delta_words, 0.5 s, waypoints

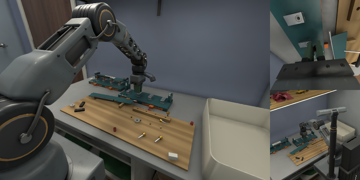R 22 305 675, 0 100 -1, -51 -1 -86, 11. Base. Camera 377, 0 41 91, 100 -1 0

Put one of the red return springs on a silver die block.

R right 12 down 9 away 24 tipaway 0 close 3 B500500500
